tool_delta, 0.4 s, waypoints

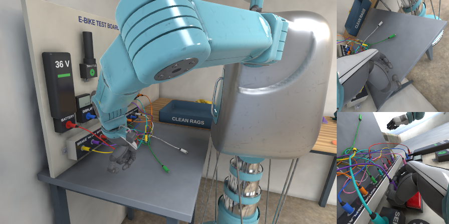R -205 256 925, -39 92 9, -23 0 -97, 1, tips 19 35 106, 19 58 107, 7 46 62. L -132 348 491, -26 94 -22, -40 -31 -86, 13, tips 18 -28 106, 18 -66 108, 6 -44 74. Base. Camera 429, 1 30 95, 100 -4 0

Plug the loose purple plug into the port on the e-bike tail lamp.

R486495504500500500499t502522486i505479484m500500500 L500500500500500500499t500500500i500500500m500500500 B500500500
